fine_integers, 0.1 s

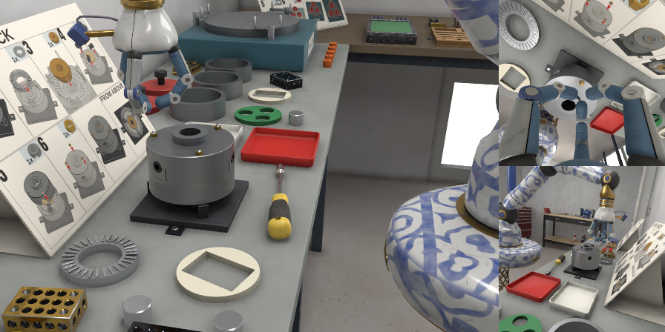R 591 9 154, 0 0 -100, 2 -100 0, 15, tips 0 -15 132, 13 7 132, -14 7 132. Base. Camera 264 733 426, 21 -88 -42, -97 -24 0
59121,878,15391,31404,258,68,1454,0,-1532,13242,1309,750,13228,-1355,735,13206,0,0,0

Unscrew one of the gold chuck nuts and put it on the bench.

59027,791,15162,30703,-6522,58,1440,0,-1527,13249,1328,743,13234,-1376,777,13213,3,-24,1
